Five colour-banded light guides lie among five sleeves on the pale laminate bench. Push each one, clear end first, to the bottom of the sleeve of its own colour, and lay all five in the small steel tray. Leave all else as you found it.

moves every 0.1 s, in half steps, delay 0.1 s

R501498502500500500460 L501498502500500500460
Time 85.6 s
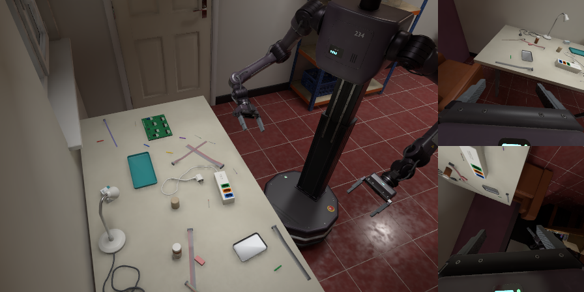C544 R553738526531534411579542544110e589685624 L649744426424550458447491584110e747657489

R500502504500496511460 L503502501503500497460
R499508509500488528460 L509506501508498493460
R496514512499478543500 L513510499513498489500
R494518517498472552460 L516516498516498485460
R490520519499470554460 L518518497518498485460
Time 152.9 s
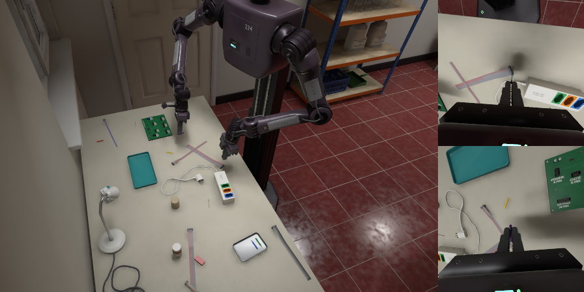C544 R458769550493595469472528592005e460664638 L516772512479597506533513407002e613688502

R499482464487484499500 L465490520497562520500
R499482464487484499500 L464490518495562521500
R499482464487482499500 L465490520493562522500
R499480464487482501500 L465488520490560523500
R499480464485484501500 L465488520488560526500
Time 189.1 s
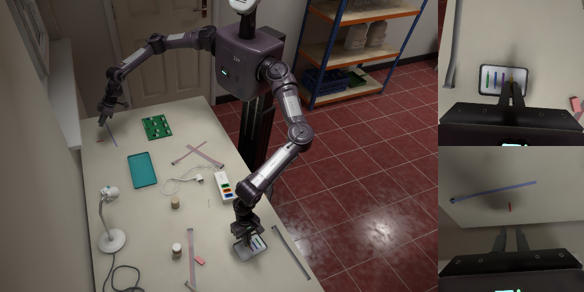C544 R352764559454587480540500408020e426683633 L540781400513597478414500450005e584685459

R503498501
hold
hold
R501498504 L500498504
hold
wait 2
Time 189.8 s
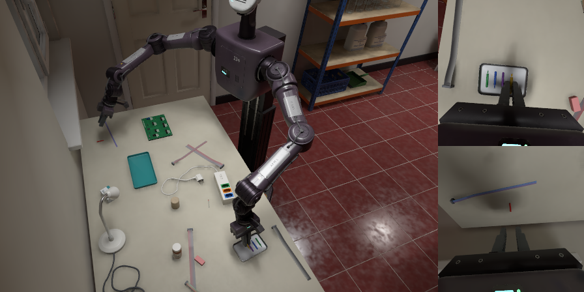C544 R352764559454587480540500408020e426683633 L540781401513597478414500450005e585685459

L501506502
L503516503
L503526503
L501532502500502500500
L501528502e481506501
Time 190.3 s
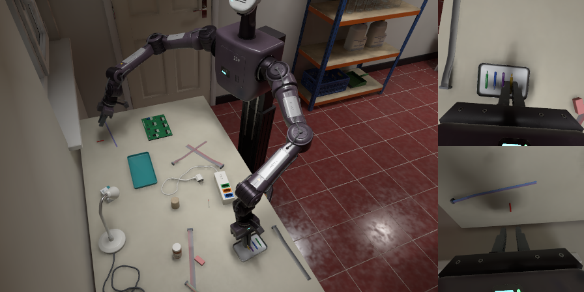C544 R352764559454587480540500408020e426683633 L540785401513597478414500450005e584687459

L501518502
L501510502
L501510504500500500510
L501506502500500500507
L501500502
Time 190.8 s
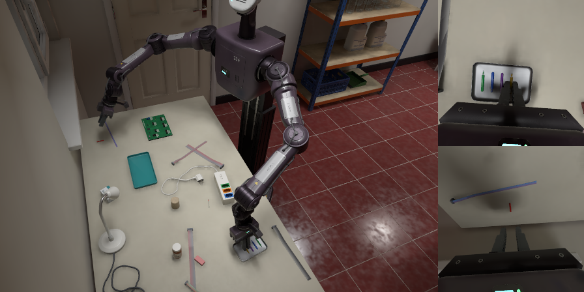C544 R352764559454587480540500408020e426683633 L540790401513597478413500450005e581688459

hold
hold
hold
hold
hold
R501504502 L503474503
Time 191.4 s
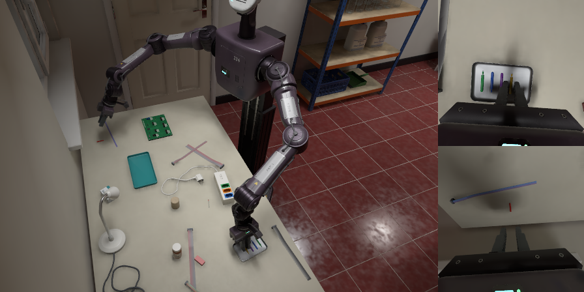C544 R352764559454587480540500408020e426683633 L540791401513597478413500450012e581688459

R503508501 L499450509503502501500
R503514503 L482438531510508503500
R503518501 L464438558516514502506
R501520502 L451458581519516504500
R501520502 L441482593520516503500
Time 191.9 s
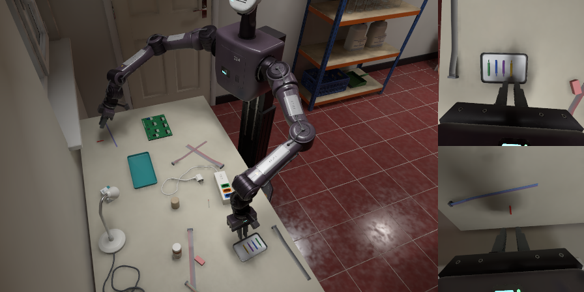C544 R352768559455587480540500408020e426684632 L534777410510598485410502457012e585683458

R501520502 L442496599520516503500
R502520499 L440498600519516506500e475500497
R503520501 L442498599519516506500e468496495
R503520501 L441498597519516506500e462496495
R501520502 L441502597519516506500e458502497
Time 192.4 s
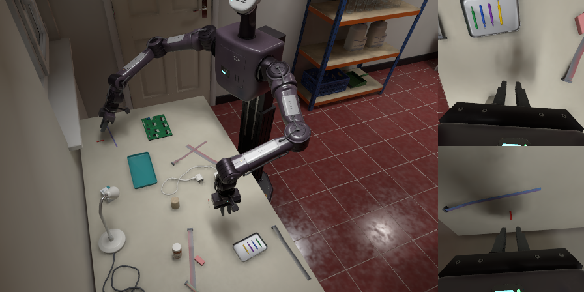C544 R352774559455587480540500408020e427686630 L517776436504600502404505473018e581683458

R501520502 L440502596518516508500e458498497
R503518501 L446506589516514509500e463502499
R503514501 L455512577514514508500
R503510501 L465516560513512506500
R502506499 L477516541511510506500
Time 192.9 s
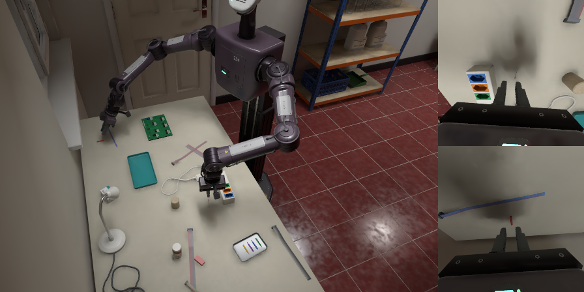C544 R352779559455587480540500408020e427689628 L502779460499599517401501487018e572684457

L491510521
L500502504503500501500
hold
hold
R503498501
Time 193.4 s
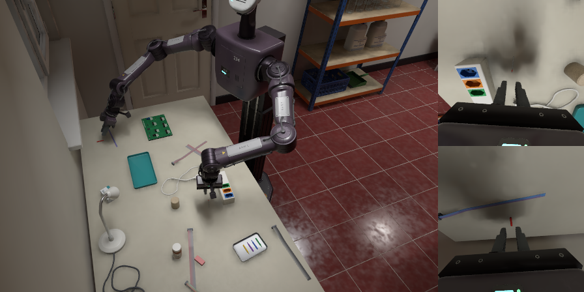C544 R352780559454587480540500408020e427689628 L499780464498598521400500490018e569686458

hold
hold
L504500499
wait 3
R492504497 L501508502
R482512492 L501522502
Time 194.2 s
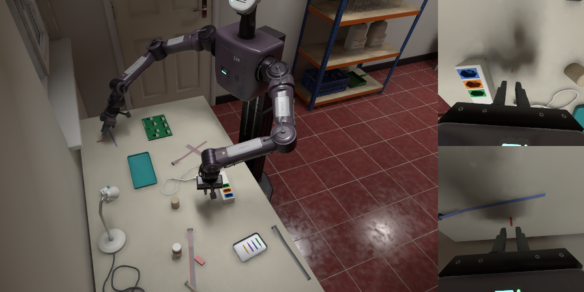C544 R352780559454587480540500408020e427689628 L500781463498598521400500490018e570686458

R475526486 L500536500
R473538487 L500542500
R486534490 L502534499
R497524499 L503522501
R503514503 L503514503
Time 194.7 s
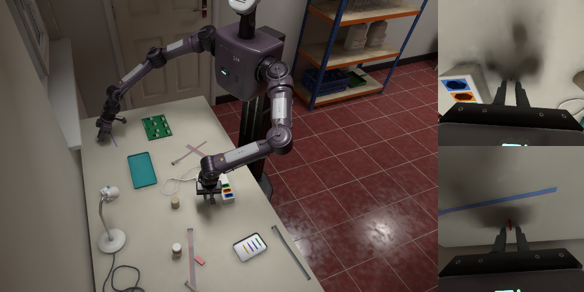C544 R346789555455587480540500408020e427694616 L499790463498598521400500490018e567690459

R505510502 L503510501
R503506503 L502506499
hold
hold
R502498499501500502480 L503502501500502500482
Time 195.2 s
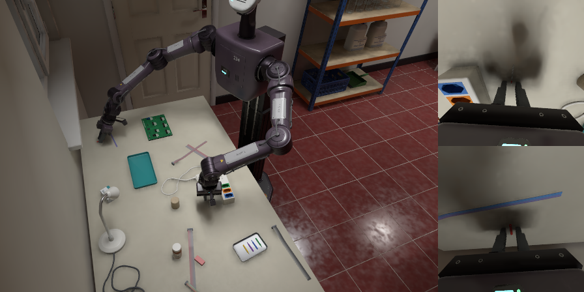C544 R346791556455587480540500408020e428695615 L499792463498598521400500490018e566691460

hold
hold
R503496501
hold
L503502501
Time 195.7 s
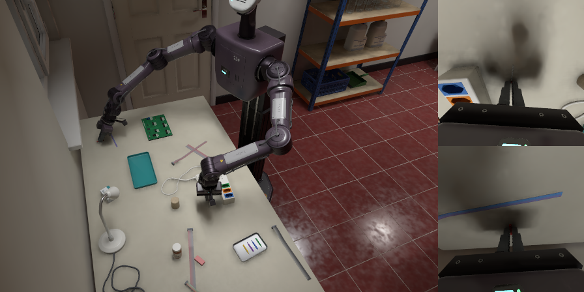C544 R346791556454586480540500408006e428695615 L499792463498598521400500491002e566691460

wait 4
R504496500
hold
hold
hold
R502478499497500499500 L503478501500494500500
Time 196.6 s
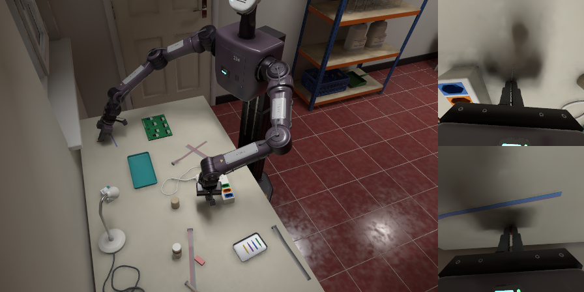C544 R346791556454586480540500408005e428695615 L499792463498598521400500491002e566691460

R506454498497500497500 L497452503503488501500
R522432496493498494500 L475430514510468503500
R543424490488496492500 L453422529516446502500
R565436484486496490500 L429440544521440498500
R582456479486496490500e505480552 L410464551523440498500
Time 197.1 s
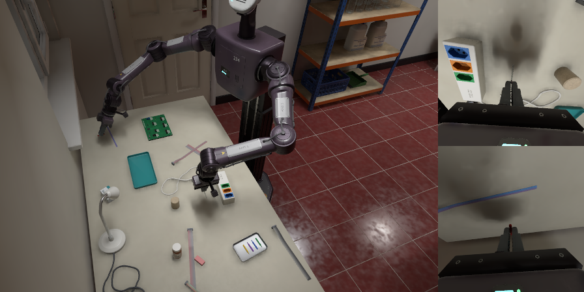C544 R352776554458587473541492409005e426689625 L491777467489596527408501461002e569688459

R591474476488496490500e506484543 L401480555525440497500
R595480474487496488500 L400486553526440496500e441522518
R597482474487496488500 L403486554528440494500
R597482474485496489500 L402484552528442494500
R600484475485496489500 L403486554531444492500
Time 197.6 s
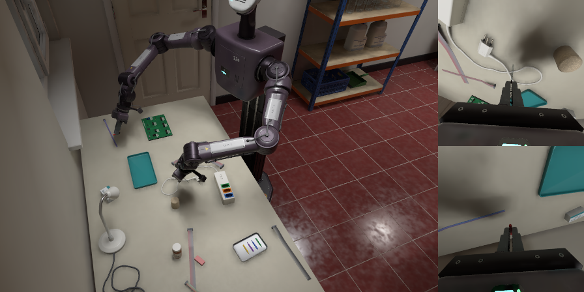C544 R377769547468586461543477413005e429685639 L463772482475588540444520420002e555694463

R598482476488496490500 L403484554533444492500
R597482474488496490500 L405486553534446489500
R597482474487496488500 L404486552536446488500
R595480474487496488500 L402484552538448488500
R595480474487496488500 L404484552539452485500
